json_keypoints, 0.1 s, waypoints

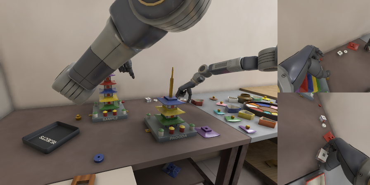R 621 -220 19, 0 0 -100, 64 77 0, 35, tips 15 14 124, 15 85 125, 6 43 74, -10 41 66, -21 40 59. L 596 151 212, -1 -37 -93, -100 5 0, 38, tips 15 -10 124, 15 -83 125, 6 -43 74, -10 -40 66, -22 -39 59. Camera -125 319 334, 92 -27 -29, -28 -96 1
{"right": {"points": [621.4, -220.0, 139.0, 603.7, -241.2, 19.0, 639.2, -198.6, 19.1], "thumb": [14.8, 14.0, 124.2], "index": [15.1, 85.4, 125.3], "middle": [6.3, 43.4, 74.1], "ring": [-9.7, 40.6, 65.6], "little": [-21.0, 39.5, 59.4]}, "left": {"points": [597.9, 195.9, 323.6, 567.3, 152.6, 212.1, 625.4, 149.8, 212.4], "thumb": [15.3, -10.3, 124.3], "index": [15.3, -83.3, 125.3], "middle": [6.2, -43.4, 73.9], "ring": [-10.2, -40.4, 65.9], "little": [-21.7, -39.1, 59.2]}}

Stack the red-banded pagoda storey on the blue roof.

{"right": {"points": [621.8, -220.1, 139.4, 605.4, -239.7, 19.4, 637.6, -200.0, 19.4], "thumb": [14.8, 15.6, 124.2], "index": [15.1, 80.4, 125.3], "middle": [6.3, 43.5, 72.9], "ring": [-9.7, 40.7, 65.3], "little": [-20.8, 39.5, 59.5]}, "left": {"points": [597.7, 196.4, 323.2, 566.9, 153.0, 211.7, 625.7, 149.9, 212.2], "thumb": [15.2, -10.4, 124.3], "index": [15.3, -83.5, 125.3], "middle": [6.2, -43.4, 74.0], "ring": [-10.2, -40.5, 65.1], "little": [-21.4, -39.0, 59.1]}}
